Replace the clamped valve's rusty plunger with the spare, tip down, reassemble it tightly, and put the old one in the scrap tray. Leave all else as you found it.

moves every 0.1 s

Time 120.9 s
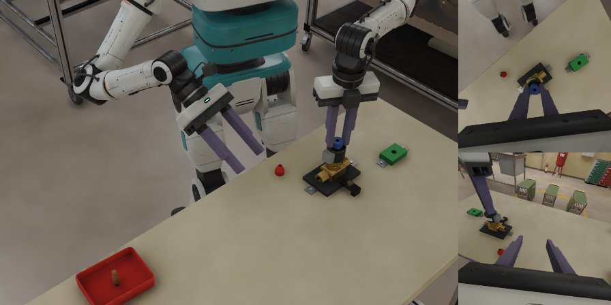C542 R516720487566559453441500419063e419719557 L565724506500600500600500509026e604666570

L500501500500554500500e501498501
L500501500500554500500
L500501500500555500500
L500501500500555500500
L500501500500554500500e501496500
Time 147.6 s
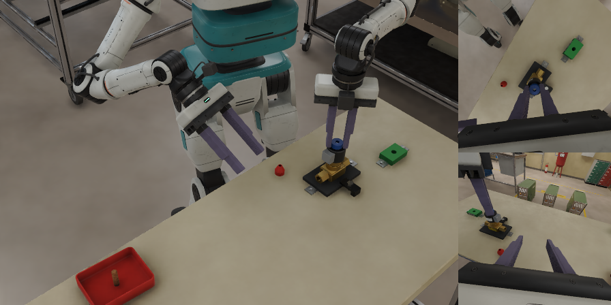C542 R516720487566559453441500419063e419718557 L565725506500600500598500478026e604666570

L500500500500554500500
L500500500500554500500e501496500
L501500500500555500500
L501500500500555500500
L501500500500554500500
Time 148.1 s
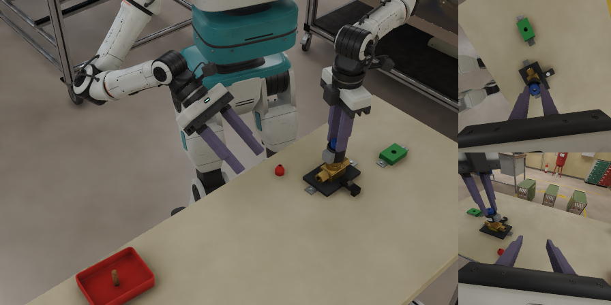C542 R516720487566559453441500419063e419719556 L565725506500600500530500404026e604665570

L501500500500552500500
L501500500500543500500e501496500
L501500500500533500500
L501500500500528500500
L501500500500528500500
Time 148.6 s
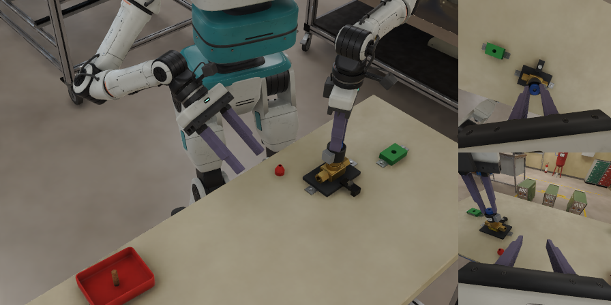C542 R516720487566559453441500419063e419719557 L565725506500600500461500408026e604664570

L500500500500528500500
L500500500500528500500
L500500500500529500500
L499500500500527500500
L499500501500517500500
